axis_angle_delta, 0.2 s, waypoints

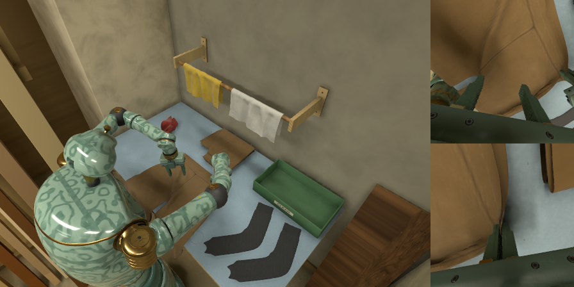R 574 -74 24, 0 -1 -100, 100 -1 0, 4. L 415 80 151, 2 -13 -99, 70 -71 11, 61. Base. Camera 0 -649 1158, 49 52 -70, 71 -70 -2

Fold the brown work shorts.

right position: 0.0 0.0 0.0; gripper: 0.6
left position: -2.2 -3.1 -0.6; rotation: -0.31 -0.09 -0.95 8.7
base: 0.0 0.0 0.0
